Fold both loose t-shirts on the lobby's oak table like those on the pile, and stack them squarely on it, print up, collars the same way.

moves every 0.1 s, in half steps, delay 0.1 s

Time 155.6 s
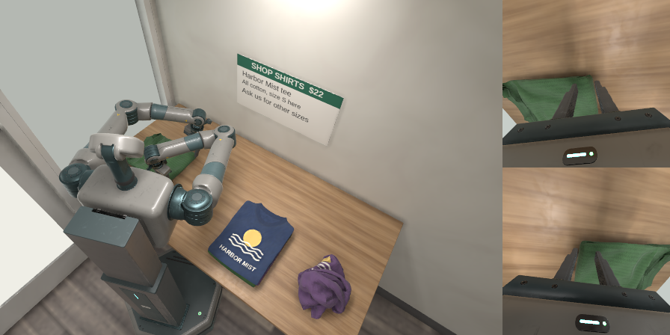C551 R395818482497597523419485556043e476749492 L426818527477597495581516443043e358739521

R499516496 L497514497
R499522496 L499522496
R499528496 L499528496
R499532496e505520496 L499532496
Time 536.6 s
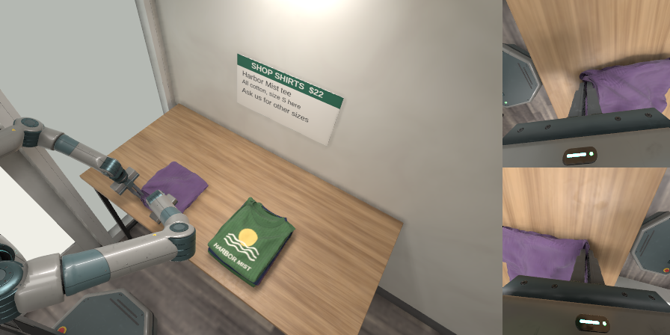C551 R412823427500597524444520419006e449716346 L368823458523597508556480581006e277719464

R501444504497500503500 L501444504496500501500
R502438506495500504500 L504438505496500501500
R505430509495500504500 L505430509495500504500
R507426508493500505500 L506424511493500505500
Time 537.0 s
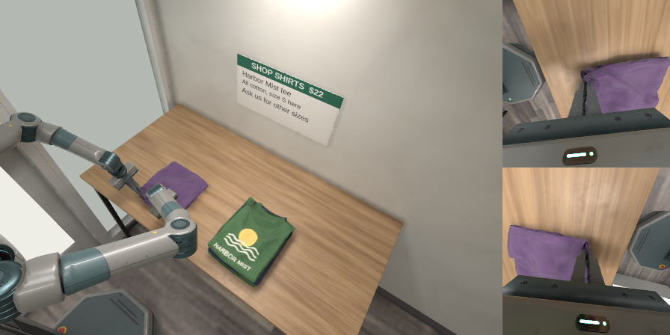C551 R412814428498597522444518419006e451711346 L368814459522597507556482581005e277714466

R508422510493500505500 L506422511493500505500
R506420511493500505500 L506420511493500505500
R506422511493500505500 L508422510493500505500
R505428509493500505500 L508428510493500505500
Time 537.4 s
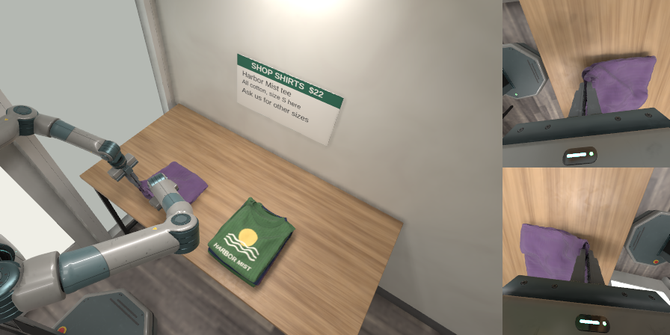C551 R414802430496598519443513419006e453704347 L369802461519598503556486582005e277707468

R507436508493500505500 L505438509495500504500
R505450507 L504452505495500504500
R503466503 L503464503
R500480500498500501500
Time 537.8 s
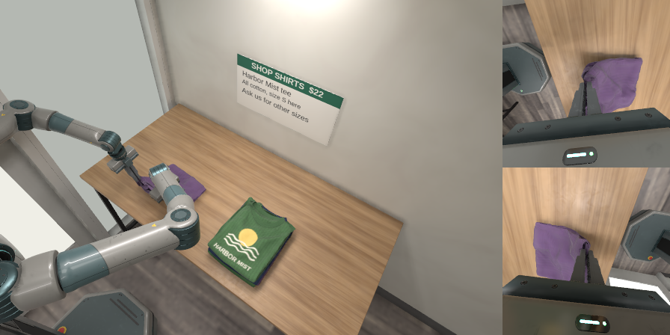C551 R415793431494599516443509418006e453698348 L370793462517599500556490582005e278701469

hold
hold
L497496499
hold
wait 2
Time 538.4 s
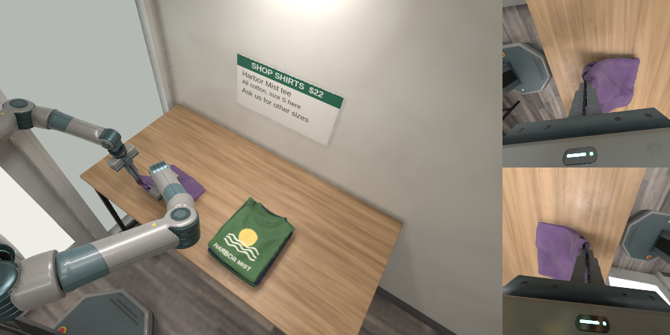C551 R415791432493599515443509418006e454697348 L371791463517599499557491582005e278699469

hold
L499498498
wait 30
R499490498 L499490498e509488501
R500478500498500501500 L499480498499500503500e509484501
R500462500496500501500 L500462500497500503500
R500446500495500504500 L500446500495500504500
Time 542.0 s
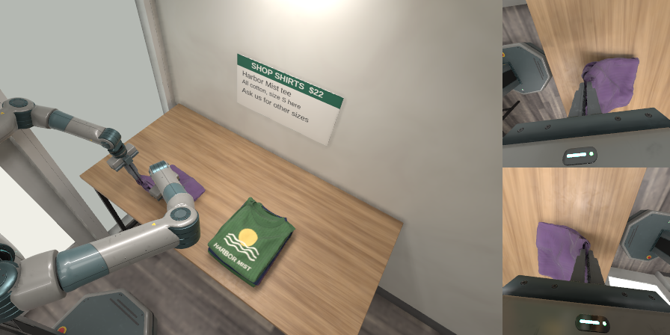C551 R415790432493599515443509418006e454696348 L371790463517599499557491582005e278698470

R500432500493500505500 L500432500493500505500
R501420502491500505500e500456511 L501420502491500505500
R501412502491500505500e499452513 L501412502490500508500
R501410502489500506500e497450514 L501410502490500508500
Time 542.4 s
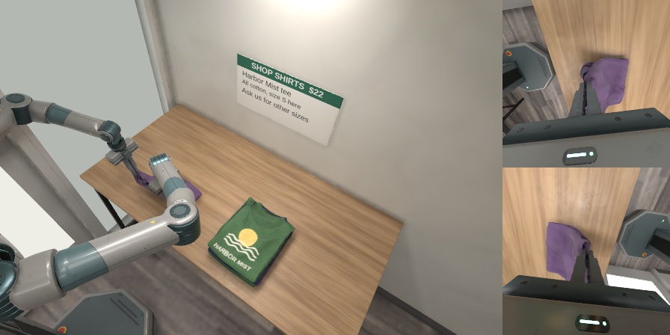C551 R415781432491599512443505418006e454691349 L371781463514599496557495582005e279693470

R500412500490500508500 L500412500490500508500
R500418500492500507500 L499418498491500505500
R499426496491500505500 L499426496491500505500
R497432493491500505500 L495432493491502505500
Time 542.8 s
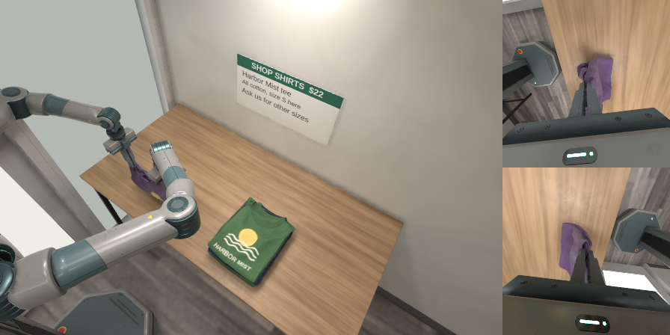C551 R416767433487599507443498418006e454683350 L372767464510599491557502582005e280686471

R494438489491500505500 L494438489492500507500
R492440484491500505500 L492440486492500507500
R490444480491500505500 L490442480492500507500
R491442476491500505500 L490444474491500505500
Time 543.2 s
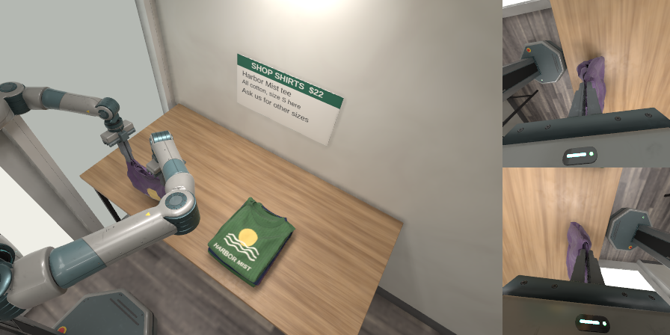C551 R415757432484599502443493418006e454678350 L371757463507599486557507582005e281681471

R488444473491500505500 L489444472491500505500
R489446470489500506500 L487446471491500505500
R487448471491500505500 L487448471492500507500e506476498
R487448471492500507500 L487450471492500507500e507472497
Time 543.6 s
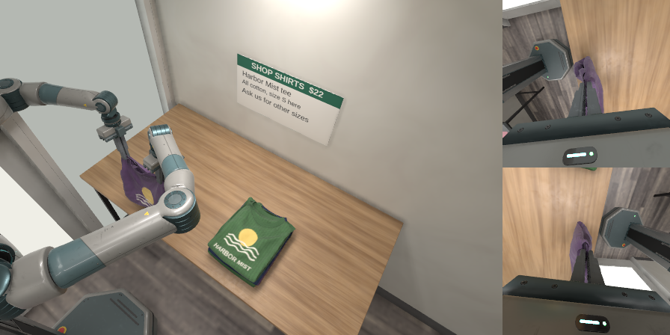C551 R414749428482598498443487419006e455674349 L370748459504598482557513582005e281677471

R486448469492500507500 L486448469492500507500
R485448465491500505500 L485448465489500506500
R481446462489500506500 L483444461489500506500
R480444458489500506500 L478444459489500506500
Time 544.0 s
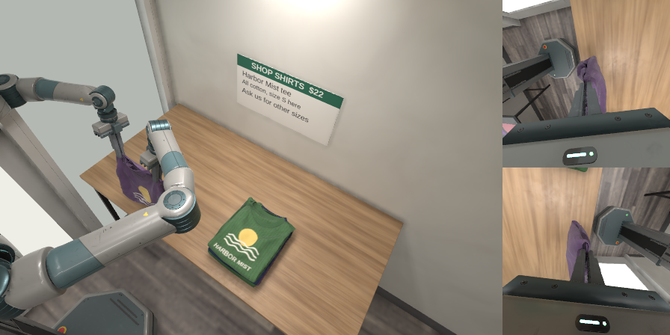C551 R412741423478597493444482419006e455671347 L368741454501597477556518581005e281672471

R479444456489500506500e502470489 L477444457490500508500
R479444455491500505500e503470486 L477444455492500507500
R479446455491500505500 L477448455492500507500
R479450455491500505500 L479450455491502505500
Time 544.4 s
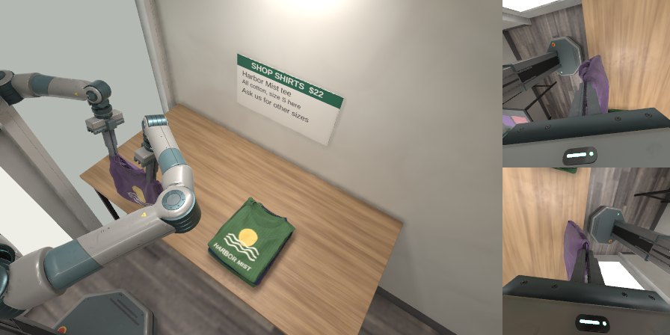C551 R409732417475596488444476420006e456666345 L365732448498596472555524580005e281669470

R479454461492500507500 L480454458491500505500
R482462464493500505500 L483460466493500505500
R486470473495500504500 L486470473495500504500
R488478479 L488480481
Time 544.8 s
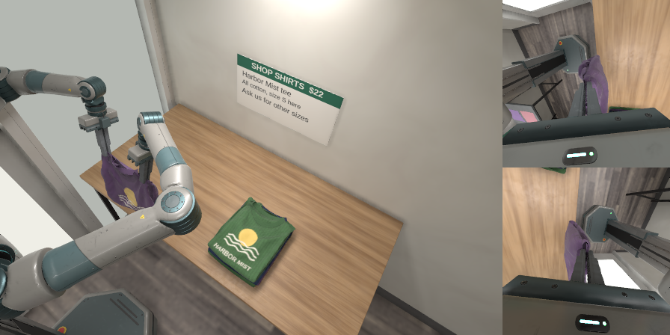C551 R406725411472595485445471422006e457663342 L362725442495595469555529579005e280665470

R493486488496500501500 L493488488
L495492493498500501500
hold
hold
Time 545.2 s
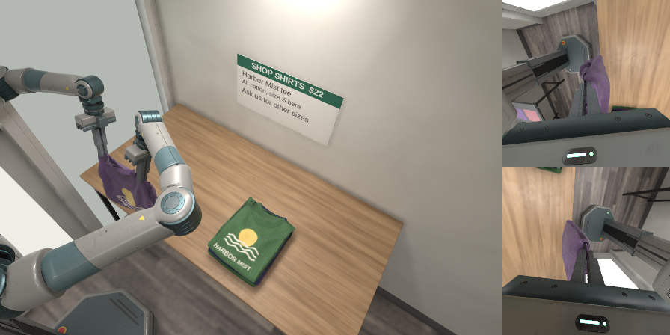C551 R405722408471594483445469422006e457662341 L361722439494594467554530578005e280664470

hold
R497498497
hold
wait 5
B501496500
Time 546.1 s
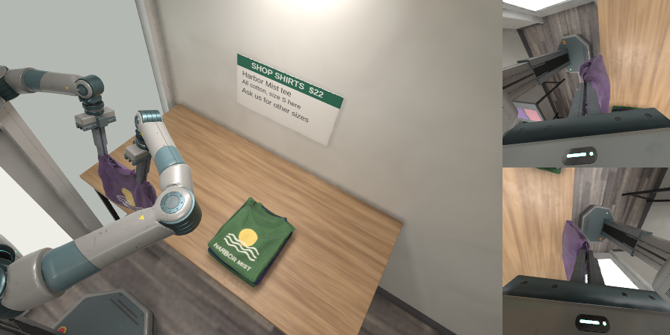C551 R405722408471594483445469422006e457662341 L361722439494594467554531578005e280664470

B502489500
B503480500
B503471500
B504463500
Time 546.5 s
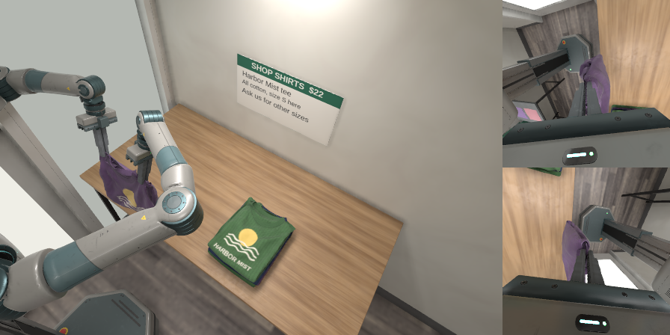C551 R407722407472594482445469422006e461662340 L363722438495594467554531578005e284665468

B505456500
B506450500
B507444500
B508439500
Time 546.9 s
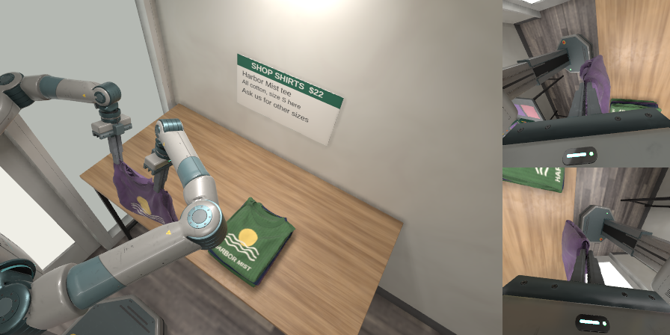C551 R425722398471594483445469422006e477662330 L381722429494594467554531578005e300664459

B508436500
B508433500
B508431500
B509430500
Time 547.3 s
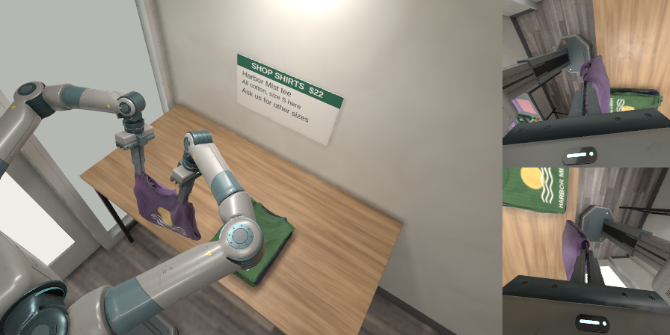C551 R446722387471594482445469422006e502662318 L402722418494594467554531578005e324665447

B509431500
B508432500
B508435500
B508439500
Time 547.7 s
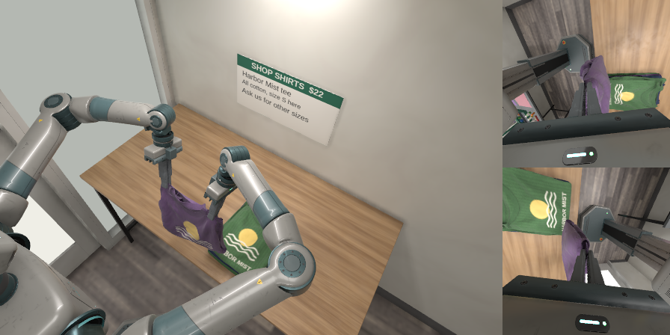C551 R473722372471594483445469422006e528662304 L429722403494594467554531578005e351664432

B507444500
B506449500
B505456500
B505463500
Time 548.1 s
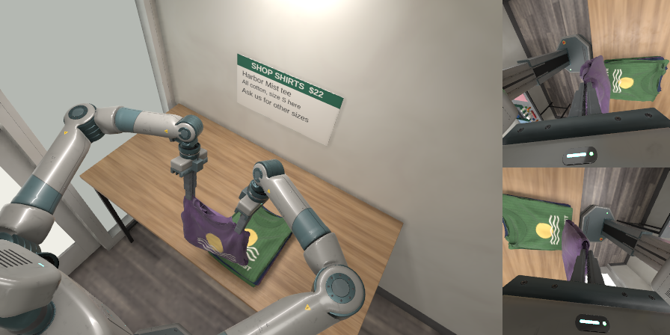C551 R499722359471594483445469422006e550662292 L454722390494594467554531578005e373664421

B504471500
B503479500
B501488500
hold
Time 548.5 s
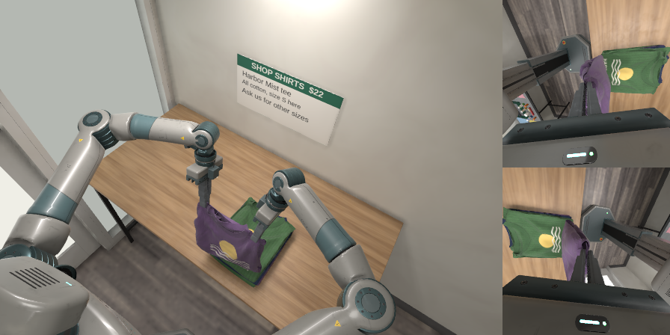C551 R510722353471594483446469422006e562662286 L466722384494594467554531578005e385664415

hold
hold
hold
hold
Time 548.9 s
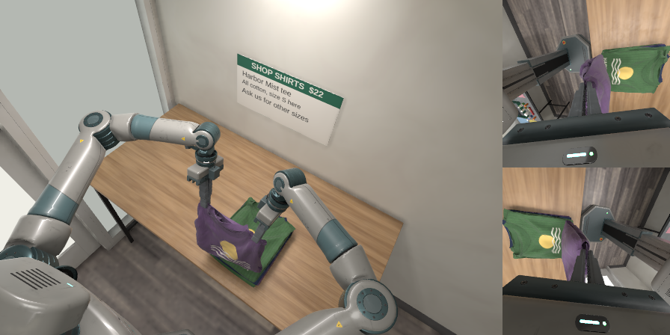C551 R510722353471594483445469422006e563662286 L466722384494594467554531578005e385665414

hold
hold
L497498497
hold
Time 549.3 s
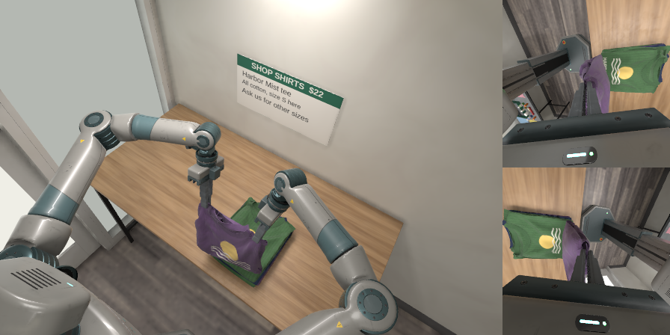C551 R511722352471594483445469422006e563662285 L467722383494594467554531578005e386665414

hold
hold
hold
hold
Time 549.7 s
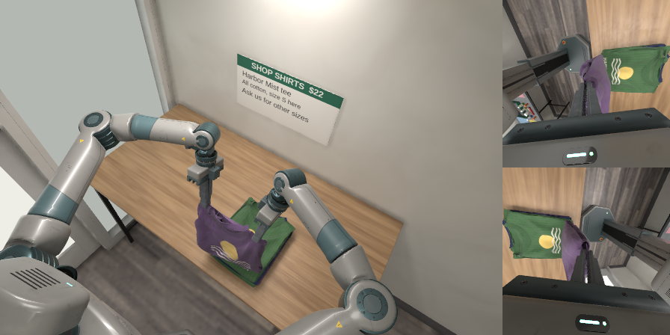C551 R510722353471594483445469422006e563662285 L466722383494594467554531578005e386665414

hold
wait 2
R496500495 L496500495
R497504493 L495504493
R496510489 L496510489
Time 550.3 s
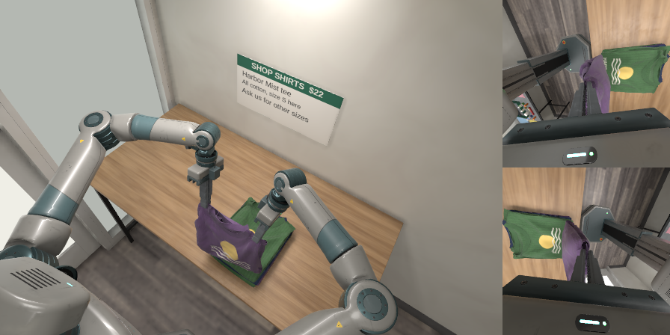C551 R511722352471594483445469422006e563662285 L466722383494594467554531578005e386665414

R496516484 L494516485
R495522481 L493522481
R494526479 L492526479
R495528481 L493530481
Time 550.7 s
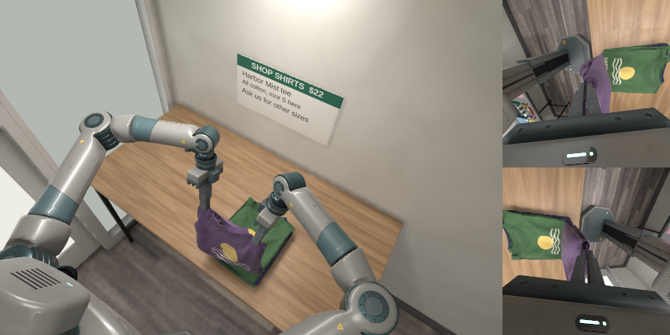C551 R510724351471594483445469422006e564663284 L466724382494594467554531578005e385666414

R493530481 L493530481
R494530485 L494530485
R496530489 L496530489
R498530494 L497532493
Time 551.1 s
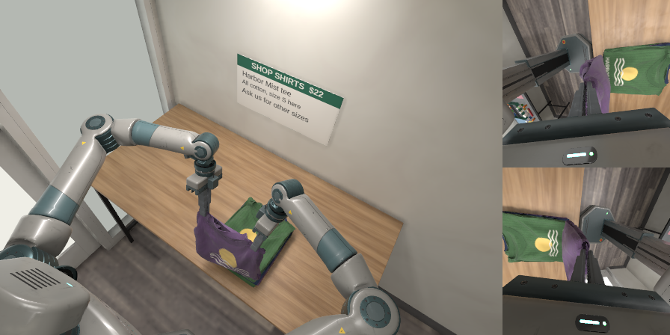C551 R509730348471594483445469422006e565666282 L465730379494594467554531578005e385669415

R499530498 L499532498
R501530504 L501530504
R505528507 L505528509
R509526512 L509524514
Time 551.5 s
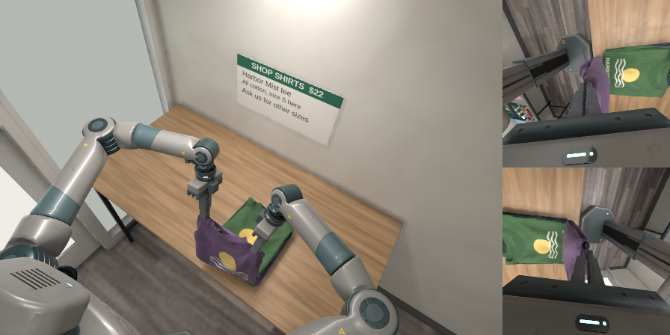C551 R510735348471594483445469422006e565669282 L465735379494594467554531578005e385672415

R513522517502500499500 L511522517
R515518524 L515518524502500499500
R519516529502500499500 L519516527
R521514533504500499500 L522514530504500499500
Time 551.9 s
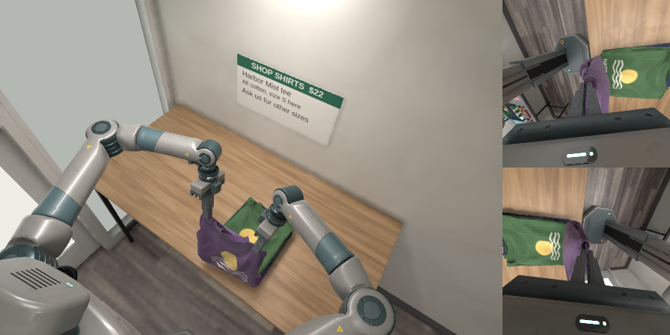C551 R512739350471594483445469422006e565671284 L467739381494594467554531578005e387674415

R523514534 L523514534
R523516534e488506526 L524518536
R523520534503500497500 L524520536503500497500
R524522536 L524522536
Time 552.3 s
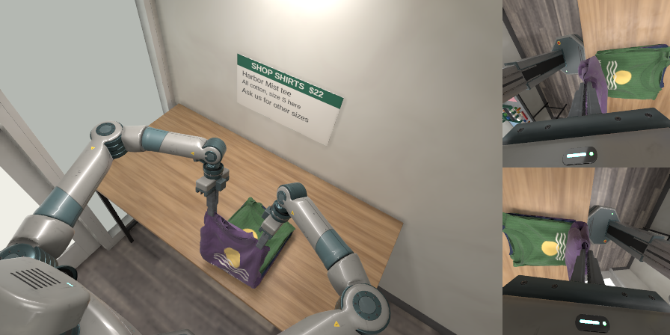C551 R515742356472595484445470422006e564673287 L471742387494595468555530578005e390676414

R524522536 L523522534
R520520531 L520518531
R515516522502500499500 L515514524502500499500
R509508514 L508508514
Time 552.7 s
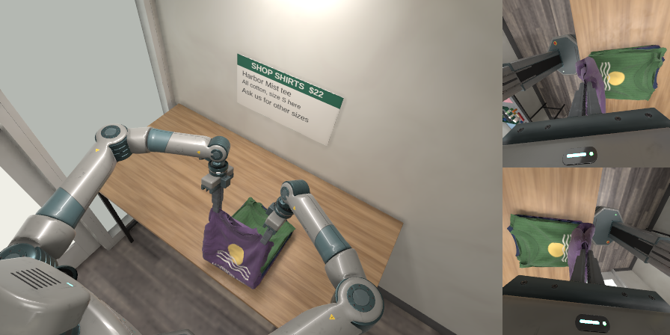C551 R519746362473595485445472421006e562674290 L475746393496595469555528579005e393678414

hold
R500498500
hold
hold
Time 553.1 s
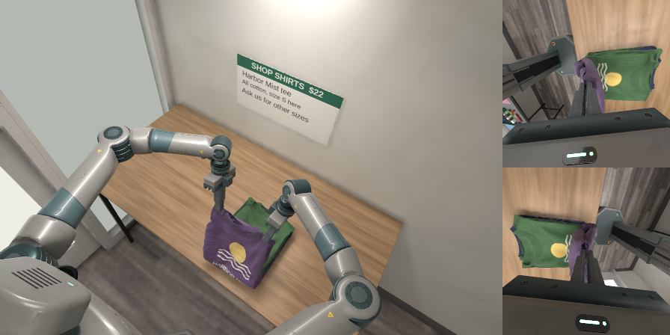C551 R521747364473595485445472421006e562675291 L476747395496595469555528579005e394679414

hold
hold
hold
hold
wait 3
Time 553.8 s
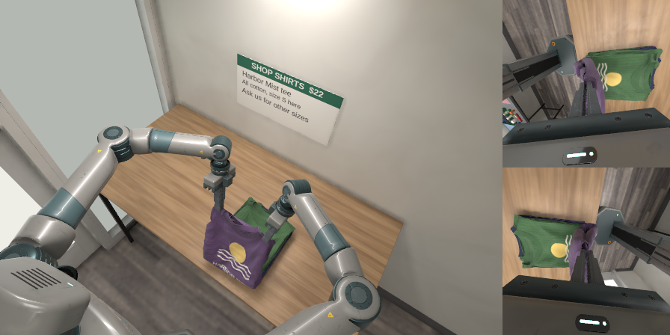C551 R521747364473595486445472421006e562675291 L476747395496595469555528579005e394679414

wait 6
R501500504 L501500502
R505504509 L505504509e514500497
R513508518 L513510518
R519514527501500497500 L519514527502500499500
R523518534 L523518534
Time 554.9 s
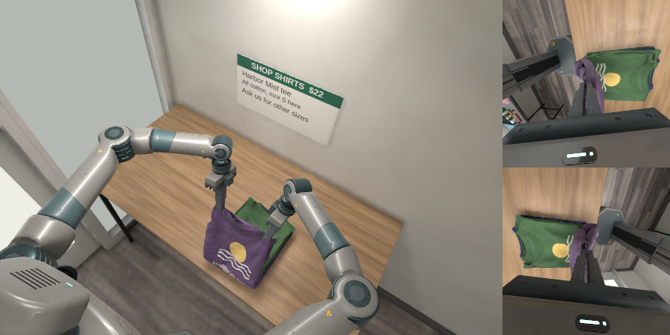C551 R522748366473595486445472421006e561675292 L478748397496595469555528579005e395679413

R527522539 L527520539504500499500
R527522539502500499500 L528522541
R527524539504500499500 L527522539
R527524537 L526524540504500499500
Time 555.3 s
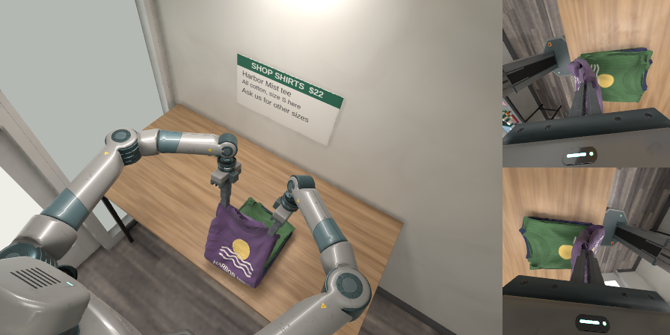C551 R526751371473595486445473421006e559678297 L482751402496595470555527579005e399680412

R527526537503500497500 L525528538503500497500
R525530538503500497500 L525532538503500497500
R525534538503500497500 L525534538503500497500
R522534536503500497500 L524534536506500498500
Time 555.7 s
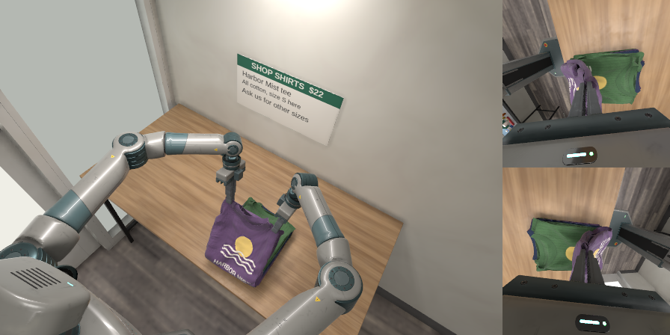C551 R531756379474596487445475421006e556680301 L487756409497596471555525579005e404683410

R523532532505500496500 L521532533506500498500
R518526525 L518526525
R513520517 L513518517
R506510511 L506510511
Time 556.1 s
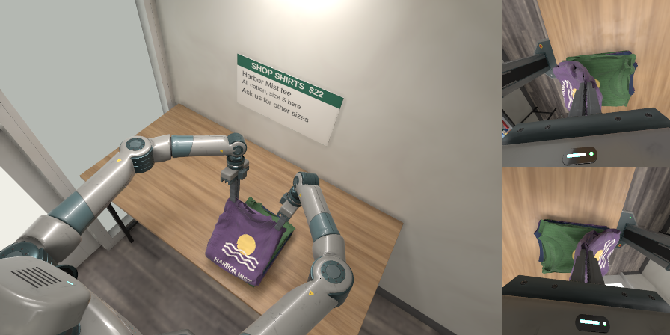C551 R535762384475596489444477420006e552684306 L490762415498596473556523580005e409686408

R501504504
hold
hold
hold
hold
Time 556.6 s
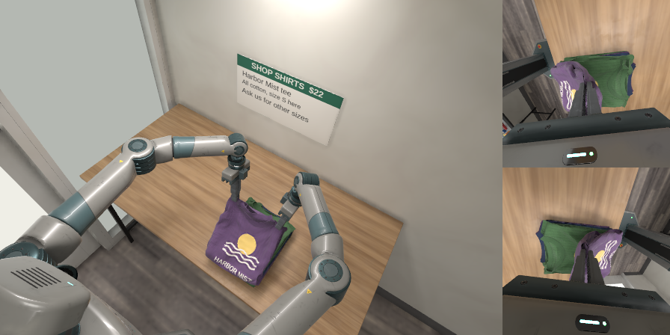C551 R536763385476596490444477420006e551685307 L491763416498596474556523580005e411687407

hold
hold
L497496497
hold
hold
hold
hold
L497498497
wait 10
R496496495 L496496495 B501500500
R495496493 L495496491 B503500500
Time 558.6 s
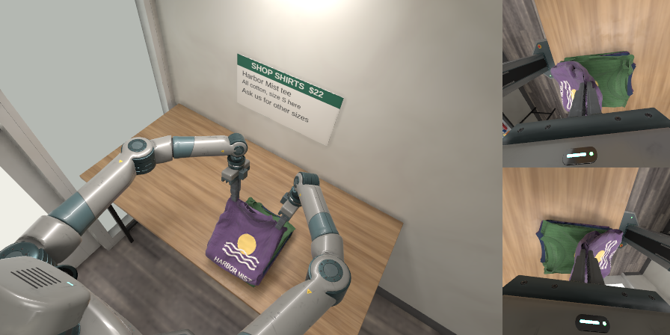C551 R536763385476596490444477420006e551685307 L491763416498596474556523580005e411687408

R492498490 L492498490 B504500500
R492498490 L492498490 B505499500
R489498487 L489500489 B506499500
R487498483 L487498483 B507499500
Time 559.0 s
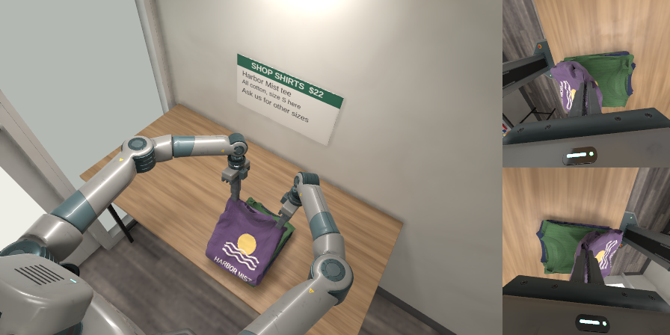C551 R536763385476597490444478420006e553685307 L491763416498596474556523580005e411687409

R487498482 L485498482 B508500500
R484498480 L482496481 B508499500
R481496479 L480496480 B509499500
R481496477 L480498475 B510499500
